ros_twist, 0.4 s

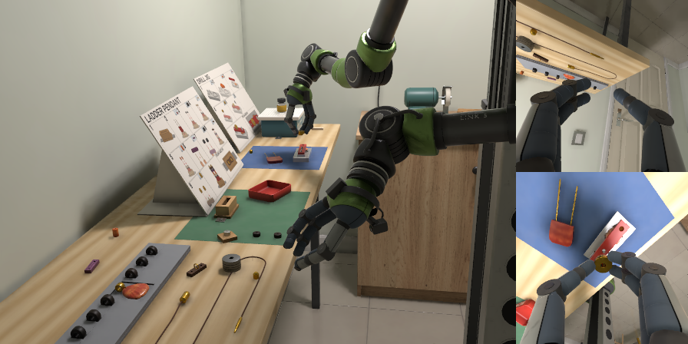R 414 -640 101, 0 -1 -100, -68 -73 0, 17, tips 0 -18 145, 12 16 147, -12 17 147. L 260 316 143, 68 18 -71, -35 93 -10, 32, tips 0 25 145, 12 -24 147, -12 -24 146. Base. Camera 125 1087 542, 23 -92 -32, -97 -23 -5

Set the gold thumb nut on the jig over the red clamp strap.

right_twist: {linear: {x: 0.000, y: 0.000, z: -0.001}, angular: {x: 0.00, y: 0.00, z: 0.00}}
right_gripper: {position: 0.003}
right_thumb: {thumb_x: 0.000, thumb_y: 0.000, thumb_z: 0.000}
right_index: {index_x: 0.000, index_y: 0.000, index_z: 0.000}
right_middle: {middle_x: 0.000, middle_y: 0.000, middle_z: 0.000}
left_twist: {linear: {x: 0.000, y: 0.001, z: -0.001}, angular: {x: 0.00, y: 0.00, z: 0.00}}
left_gripper: {position: 0.033}
left_thumb: {thumb_x: 0.000, thumb_y: 0.000, thumb_z: 0.000}
left_index: {index_x: 0.000, index_y: 0.000, index_z: 0.000}
left_middle: {middle_x: 0.000, middle_y: 0.000, middle_z: 0.000}
cmd_vel: {linear: {x: 0.000, y: 0.000}, angular: {z: 0.000}}
